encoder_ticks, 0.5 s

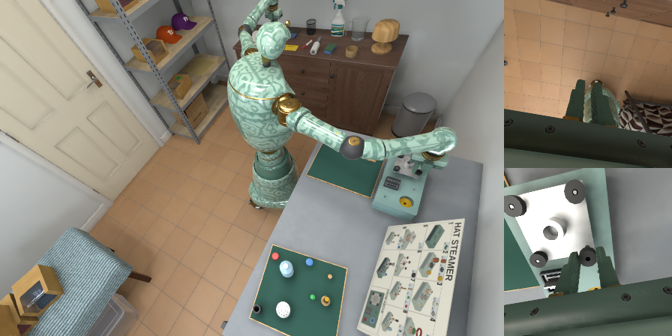R joints 91 71 -79 53 -132 114 -97, 460 -643 125, 0 0 -100, 67 -74 0, 24. L joints 75 84 -41 70 142 -153 -95, 364 659 233, -1 0 -100, 62 -78 -1, 11. Torso joints 328. Base. Camera -218 -971 1072, 4 58 -81, 92 -33 -19
3089,2857,1149,2656,544,3345,939,24,2904,3003,1583,2842,3662,304,967,11,328,0,0,2048

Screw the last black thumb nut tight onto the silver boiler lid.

3064,2855,1156,2655,562,3317,954,18,2904,3003,1583,2841,3662,304,967,11,328,0,0,2048
